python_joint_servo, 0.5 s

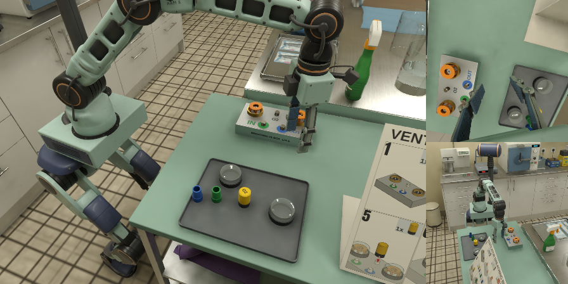R joints -9 41 1 58 -1 81 -25, 635 97 970, 0 0 -100, 57 -82 0, 70. Torso joints 241. Base. Camera 691 -461 1452, -34 64 -69, 90 44 -3
arm.servo_j([-0.156, 0.708, 0.011, 1.010, -0.011, 1.420, -0.435])
arm.gripper.move(0.070)
torso.move(0.241)
base.move(0.000, 0.000, 0.000)

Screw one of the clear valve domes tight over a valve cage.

arm.servo_j([0.044, 0.756, -0.034, 0.992, 0.019, 1.385, -0.714])
